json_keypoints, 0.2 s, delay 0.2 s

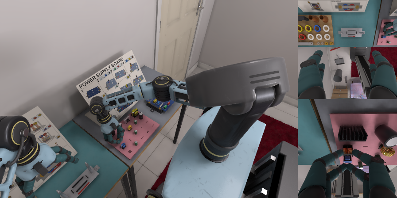R 445 1 51, -42 0 -91, 1 -100 0, 19, tips 19 -16 131, 19 19 131, -19 5 127, -19 -8 127. L 384 283 319, 0 0 -100, 0 -100 0, 112, tips 19 66 131, 19 -66 131, -19 -66 131, -19 66 131. Base. Camera 70 247 814, 41 -55 -73, -79 -61 2
{"right": {"points": [495.3, 1.6, 159.6, 444.6, 20.5, 50.8, 445.1, -18.3, 50.8], "thumb": [18.6, -16.1, 130.8], "index": [18.6, 18.8, 131.0], "middle": [-18.6, 4.8, 127.2], "ring": [-18.6, -7.6, 127.4]}, "left": {"points": [383.7, 282.9, 438.7, 383.5, 216.7, 318.8, 383.5, 348.4, 318.5], "thumb": [18.6, 66.1, 131.0], "index": [18.6, -66.1, 131.0], "middle": [-18.6, -66.1, 131.0], "ring": [-18.6, 66.1, 131.0]}, "base": [0.0, 0.0, 0.000]}

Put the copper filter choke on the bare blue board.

{"right": {"points": [495.4, 1.6, 168.7, 444.7, 13.2, 59.9, 445.0, -11.0, 59.8], "thumb": [18.6, -5.5, 127.3], "index": [18.6, 2.7, 125.2], "middle": [-18.6, 0.8, 125.2], "ring": [-18.6, -4.7, 125.9]}, "left": {"points": [383.7, 282.7, 438.7, 383.5, 216.7, 318.8, 383.5, 348.4, 318.6]}, "base": [0.1, -0.1, 0.000]}
